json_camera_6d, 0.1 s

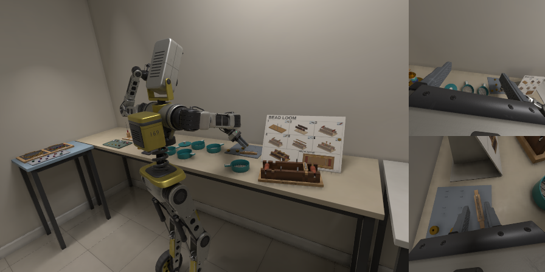R 276 62 1418, 71 70 -5, -39 33 -86, 34. L -278 -380 1491, 76 16 63, 64 -2 -77, 110. Base. Camera 592, -11 -95 -31
{"right": {"position": [0.276, 0.062, 1.418], "rotation": [0.588, -0.634, -0.503, -0.387, 0.326, -0.863], "gripper": 0.034}, "left": {"position": [-0.278, -0.380, 1.491], "rotation": [0.113, -0.987, 0.114, 0.639, -0.015, -0.769], "gripper": 0.110}, "base": [0.000, 0.000, 0.000]}

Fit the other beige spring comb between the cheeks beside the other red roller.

{"right": {"position": [0.292, 0.084, 1.418], "rotation": [0.588, -0.634, -0.502, -0.387, 0.325, -0.863], "gripper": 0.034}, "left": {"position": [-0.277, -0.380, 1.491], "rotation": [0.114, -0.987, 0.114, 0.639, -0.015, -0.769], "gripper": 0.110}, "base": [0.000, 0.000, 0.000]}
